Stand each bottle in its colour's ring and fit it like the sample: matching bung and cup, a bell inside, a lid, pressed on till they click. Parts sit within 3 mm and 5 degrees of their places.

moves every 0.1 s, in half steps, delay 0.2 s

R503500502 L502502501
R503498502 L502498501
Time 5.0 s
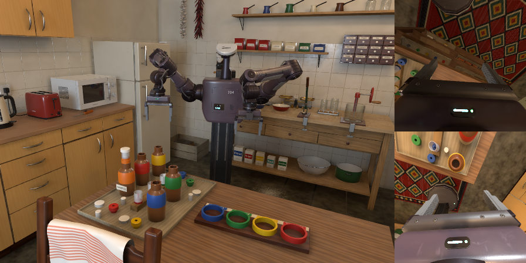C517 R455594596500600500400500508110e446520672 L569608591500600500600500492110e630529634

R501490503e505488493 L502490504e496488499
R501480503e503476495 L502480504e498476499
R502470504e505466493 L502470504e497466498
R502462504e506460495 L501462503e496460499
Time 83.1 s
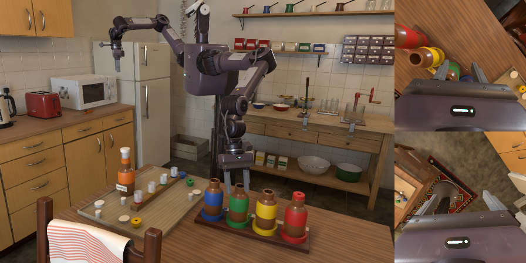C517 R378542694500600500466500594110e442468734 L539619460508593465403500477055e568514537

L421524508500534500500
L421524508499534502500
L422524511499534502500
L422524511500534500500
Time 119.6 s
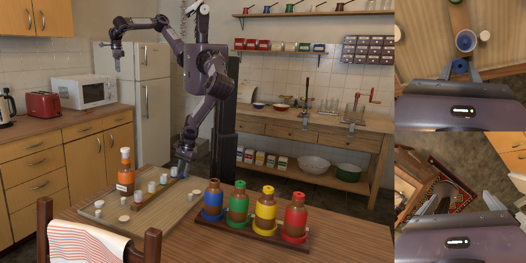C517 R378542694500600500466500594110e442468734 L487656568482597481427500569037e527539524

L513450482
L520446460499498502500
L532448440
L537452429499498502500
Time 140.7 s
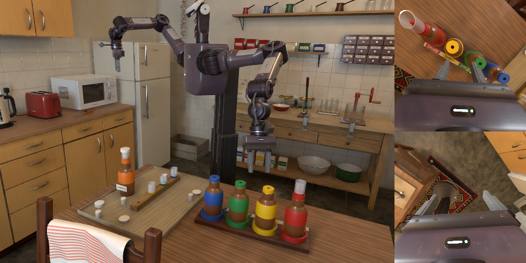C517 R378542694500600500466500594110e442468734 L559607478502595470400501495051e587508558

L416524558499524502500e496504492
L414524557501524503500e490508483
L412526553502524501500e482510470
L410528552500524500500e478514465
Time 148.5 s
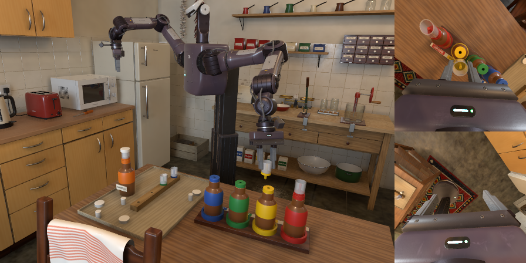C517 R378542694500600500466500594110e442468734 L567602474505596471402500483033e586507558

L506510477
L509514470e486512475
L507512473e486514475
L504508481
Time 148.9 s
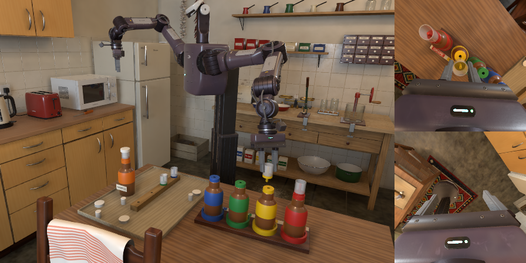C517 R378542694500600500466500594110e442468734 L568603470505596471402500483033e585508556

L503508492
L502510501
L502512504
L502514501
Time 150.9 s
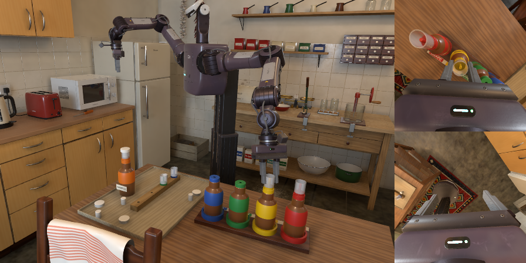C517 R378542694500600500466500594110e442468733 L568611465505595471402500482033e581513550

hold
hold
L502502501
L502492501
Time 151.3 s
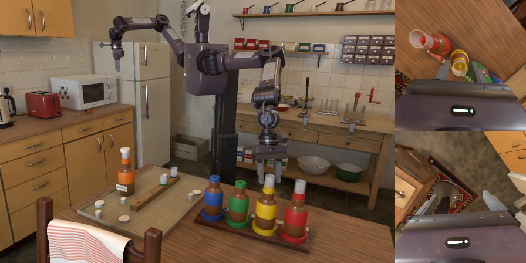C517 R378542694500600500466500594110e442468734 L568611466505596471401500483051e582512550

L501478503
L498460506
L492448511
L477458523
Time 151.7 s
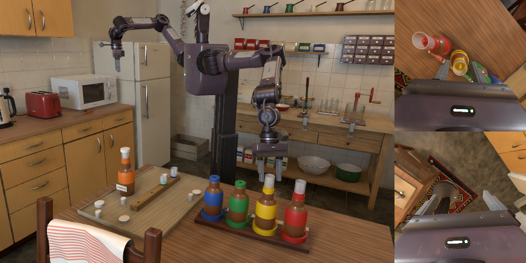C517 R378542694500600500466500594110e442468734 L568607465505596471401500483051e582510552

L459478535500504500500
L442496548500510500500e512498518
L427508559500516500500e513502519
L419514563500524500500e510500514
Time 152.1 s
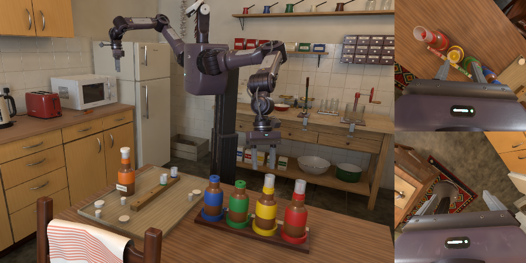C517 R378542694500600500466500594110e442468734 L559600473504596471401500486051e585508556

L418518565500528500500e504498508
L418522565502528501500e500500500
L418526565502530501500e499502497
L419530563499530502500e494508488
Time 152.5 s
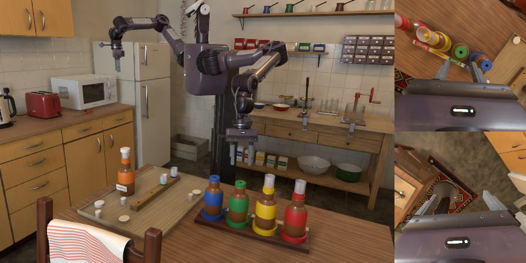C517 R378542694500600500466500594110e442468734 L543603485500596470400501504051e586508558

L422534563500528500500e491506484
L422538563502528501500e484508474
L423540561502530501500e478512468
L423540561500530500500e471514461
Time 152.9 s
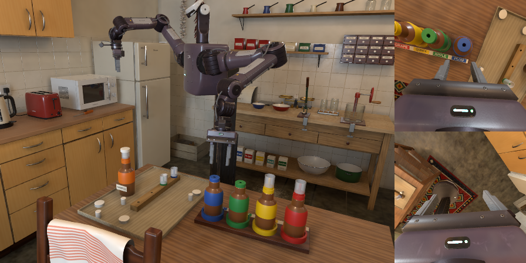C517 R378542694500600500466500594110e442468734 L525610498493596472403501526051e585509555

L424540564500528500500e466516457
L422540563499530502500e462516457
L425540562499530502500
L423540561500528500500
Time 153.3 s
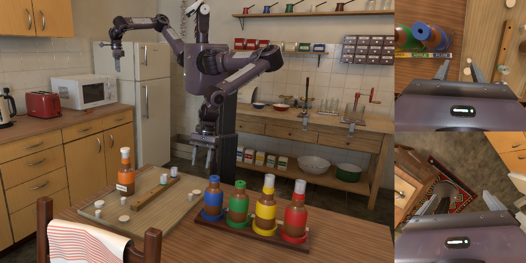C517 R378542694500600500466500594110e442468734 L505620513486596475413500550051e576513544

L422540563500528500500
L425540562500528500500
L426538561500528500500
L431536557502524501500
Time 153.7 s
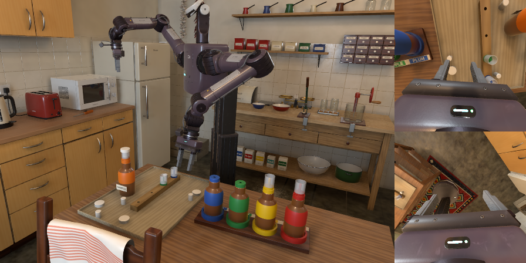C517 R378542694500600500466500594110e442468734 L487629527481596478426501568051e561518532

L439532553502518501500
L451526542499510502500
L463520533499504502500
L475514522
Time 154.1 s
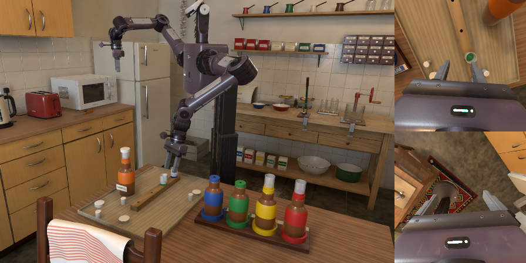C517 R378542694500600500466500594110e442468734 L473636538477596481437500577051e545525525

L486508512
L495506507
hold
hold
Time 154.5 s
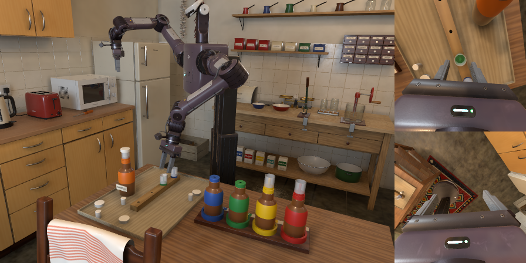C517 R378542694500600500466500594110e442468734 L469638541477596481437500578051e539527524

hold
L497506498
L492510494
L490520493
L490530493
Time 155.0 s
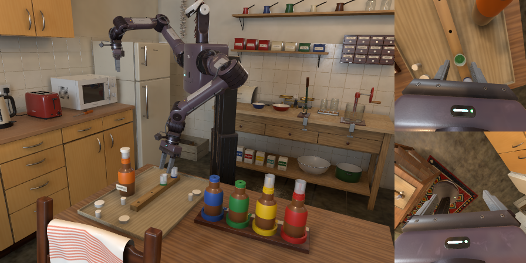C517 R378542694500600500466500594110e442468734 L468639541477596481437500578051e538527524

L495536497
L500536500e475508497
L503528502
L502518501500502500474
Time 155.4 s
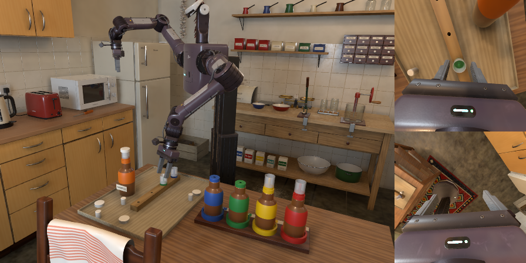C517 R378542694500600500466500594110e442468734 L466646539477596482437500578051e533530523

L504514501
L501508503
L501504503
hold
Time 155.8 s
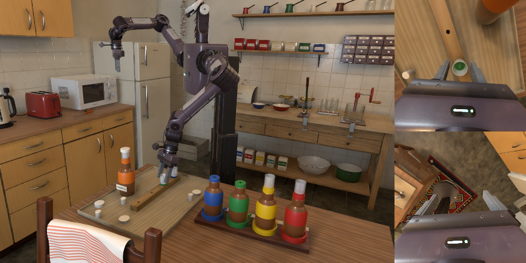C517 R378542694500600500466500594110e442468734 L466649539477596482438500578050e531531523

hold
hold
hold
L502492501
L502480501
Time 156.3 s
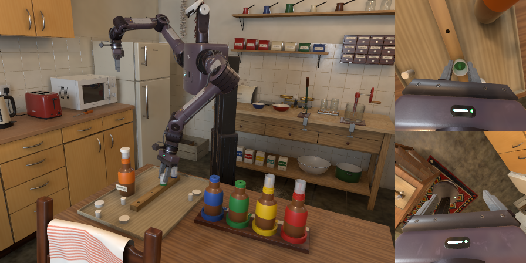C517 R378542694500600500466500594110e442468734 L466650539477596482438500578033e531531523

L502462501
L503448499
L513446492
L527448482500496500500
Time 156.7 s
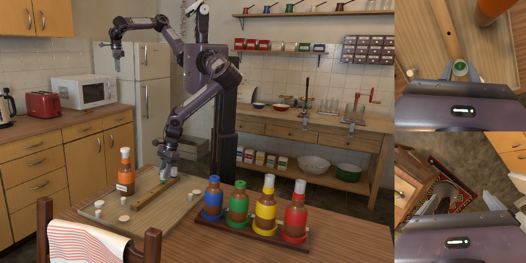C517 R378542694500600500466500594110e442468734 L466643539477596482438500578033e534529523

L546454469500490500500
L565460455500484500500
L574462447500476500500
L579462443500470500500e587478543
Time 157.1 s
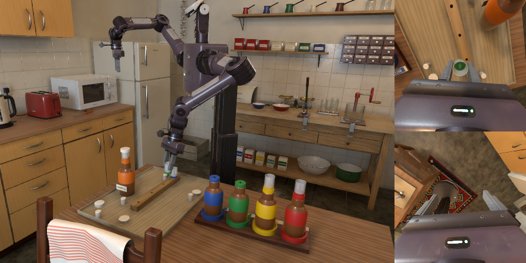C517 R378542694500600500466500594110e442468734 L476630532479596480432500573033e552522527

L579462443500468500500
L579464446500468500500
L580466444498468499500
L580466441498466499500e553488547
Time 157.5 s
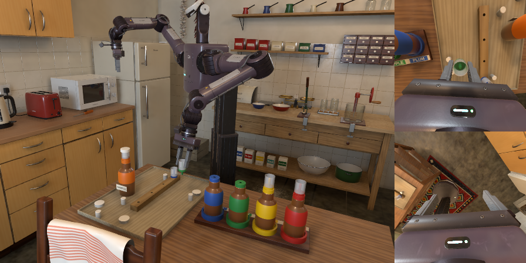C517 R378542694500600500466500594110e442468734 L491622521483596476418499558033e566518535

L580466441500466500500
L582468442500468500500
L583470443498468499500
L583470443500468500500e526492535
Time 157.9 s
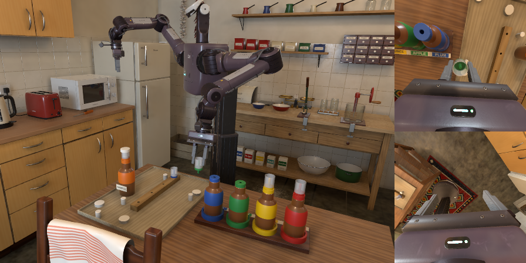C517 R378542694500600500466500594110e442468734 L509615508489596473406500535033e579514546

L582472442500468500500e523498530
L580472444498468499500e513498519
L575474448498472499500
L566478454500478500500
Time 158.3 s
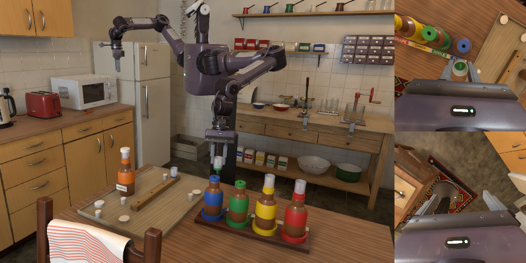C517 R378542694500600500466500594110e442468734 L528608495496596471401500510033e585512554

L555482463500486500500
L541486473500494500500
L529492483
L518494491
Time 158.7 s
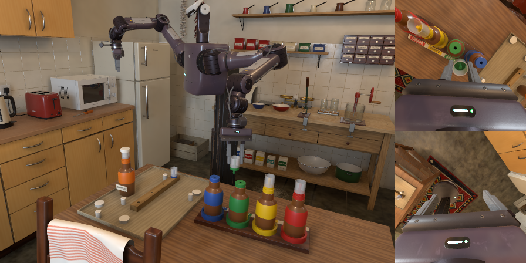C517 R378542694500600500466500594110e442468734 L542603484501596471400500496033e586510557

L509498497498500499500
hold
hold
hold
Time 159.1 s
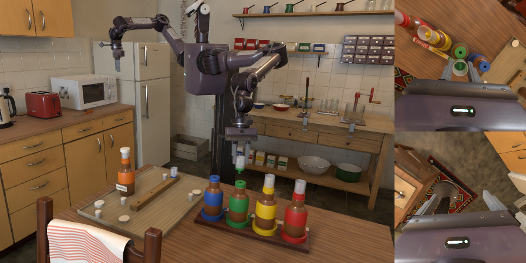C517 R378542694500600500466500594110e442468734 L545602482501596471400500496033e586509557

L501500503
hold
hold
L501500503
hold
L501500503
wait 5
L502502497
L502506487e496506492
L502512477e491514484
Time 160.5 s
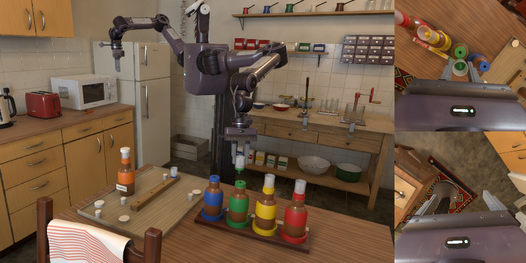C517 R378542694500600500466500594110e442468734 L545602483501596471400500496033e586509557

L502514470e486508478
L504512473e487502481
L504510483
L503508492
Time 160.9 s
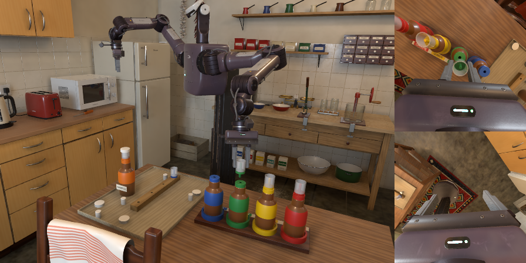C517 R378542694500600500466500594110e442468734 L545604476501596471400500496033e584512553

L503508499
L502512501
L501516503
L501520503
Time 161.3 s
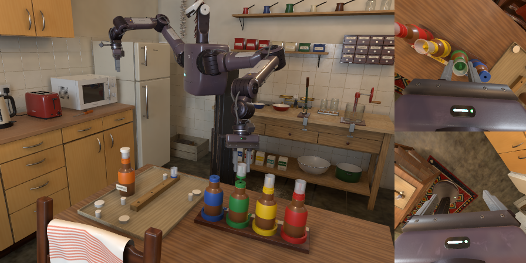C517 R378542694500600500466500594110e442468734 L545606474501596471400500496033e583512552

L501522503
L501522503
L503522502
L503522502
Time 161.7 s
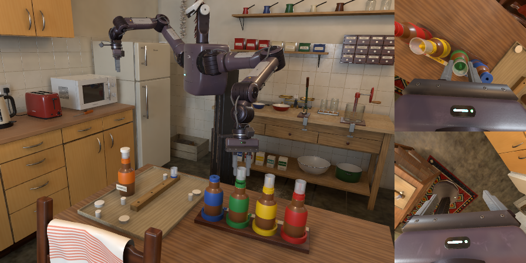C517 R378542694500600500466500594110e442468734 L545610474501596471400500496033e582513551

L503530502
L503536502
L503542502
hold
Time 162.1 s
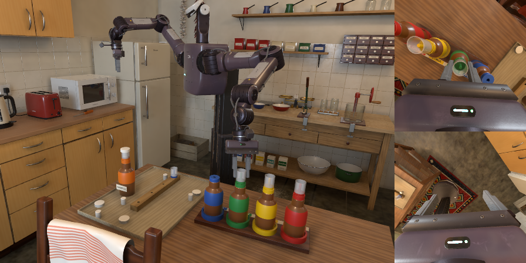C517 R378542695500600500466500594110e442468734 L545611475501595469400500495033e581513550

hold
hold
hold
L503522502e503508502
L503506502504500501518
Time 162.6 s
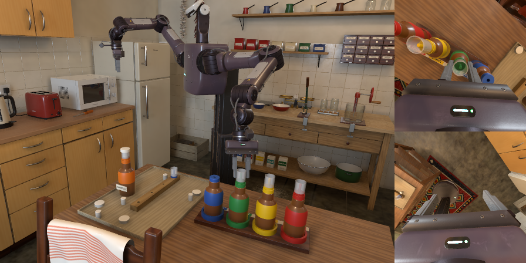C517 R377542695500600500466501594110e442468733 L545611475502595469400500495033e581513549

L502502501
hold
hold
L501496506
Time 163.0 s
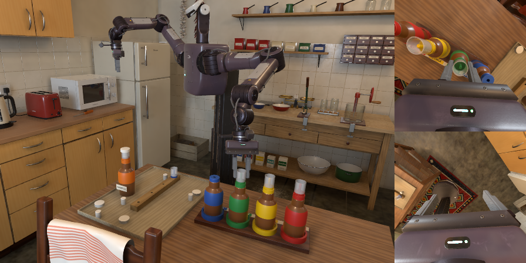C517 R378542693500600500466500594110e442468734 L545611474501596470400500495038e582514550

L502488504
L502480504
L499464504
L496452509
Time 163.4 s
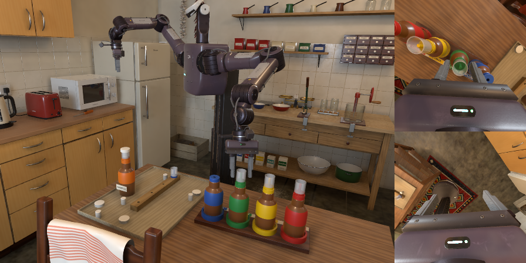C517 R378542694500600500466500594110e442468734 L545610475501596471400500495051e582513551

L485458526500502500500
L472474544500504500500e513496519
L458494561500510500500e513500519
L447508573500518500500e508500513
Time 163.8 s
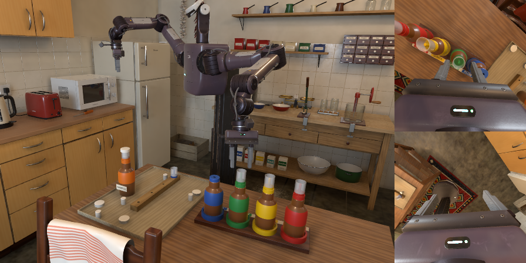C517 R378542694500600500466500594110e442468734 L543602477501596471400500496051e584510554

L441518581500524500500e510500514
L438522581500526500500e508498510
L440528583500528500500e500502500
L441532581500528500500e499502497
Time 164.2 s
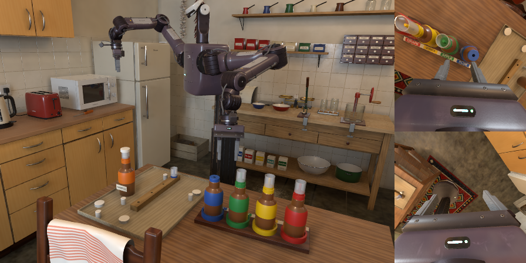C517 R378542694500600500466500594110e442468734 L530603494497596471401500511051e587510558

L442536579502528501500e494502488
L444540578502528501500e488506479
L444544578500528500500e480512469
L444546578500530500500
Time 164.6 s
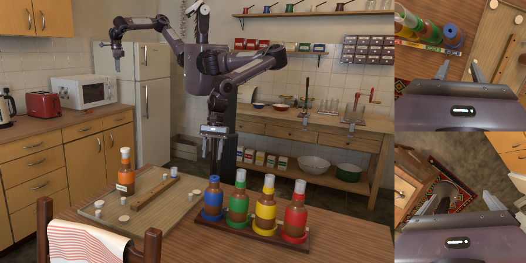C517 R378542694500600500466500594110e442468734 L518609510492596472405500530051e586511556

L445544576499530502500
L446544577500528500500
L445544579502528501500e448522445
L445544576502528501500e440526446
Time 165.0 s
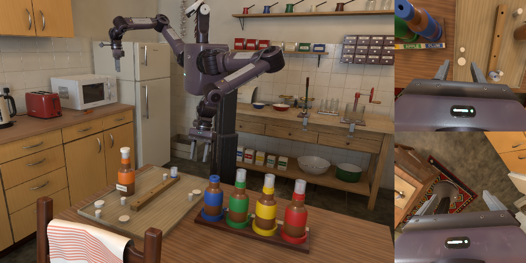C517 R378542694500600500466500594110e442468734 L505618526486596474414501550051e580513548

L445544576500528500500e423530442
L445544576499526502500
L451540571499522502500
L458536564500518500500
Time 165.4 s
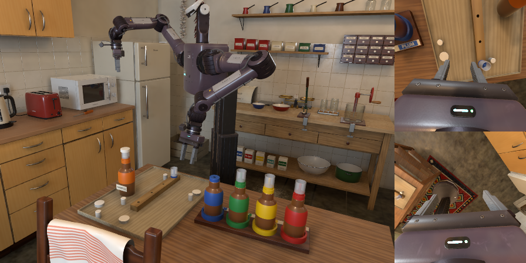C517 R378542694500600500466500594110e442468734 L490629546480596479428501570051e560520531

L466530552502512501500
L474522541
L485516526500502500500
L493510514
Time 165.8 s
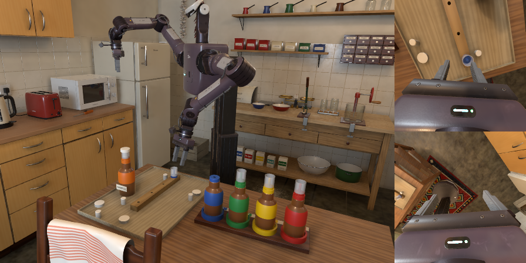C517 R377542694500600500466500594110e442468734 L481636558477596481437500578051e541526524

L497506508
hold
hold
hold
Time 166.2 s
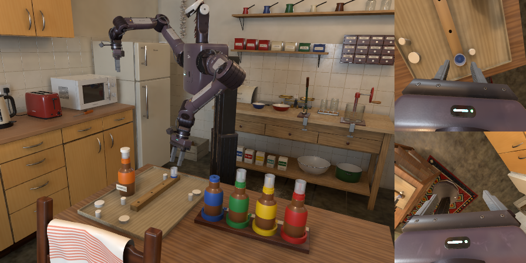C517 R378542694500600500466500594110e442468734 L479638561477596481437500578051e536528524

hold
hold
L503502499
L503504499
L503504499
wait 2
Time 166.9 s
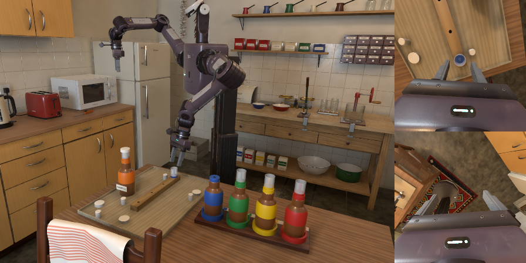C517 R378542694500600500466500594110e442468734 L479638561477596481437500578051e537528524

L498506496
L495512494
L493522493
L493530493
L496536495
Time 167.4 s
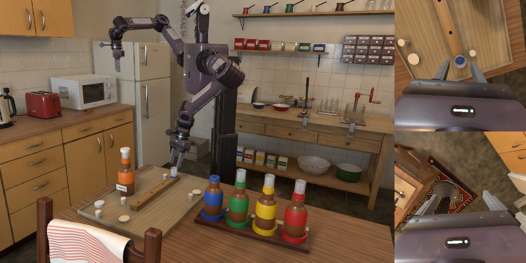C517 R378542694500600500466500594110e442468734 L478640560477596481437500578051e535529523

L500536500
L503528502
L503520502500500500474
L502514501
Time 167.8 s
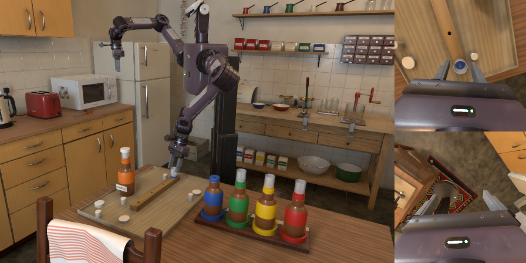C517 R378542694500600500466500594110e442468734 L477647559477596481437500578051e531531523

L502508501
hold
hold
hold
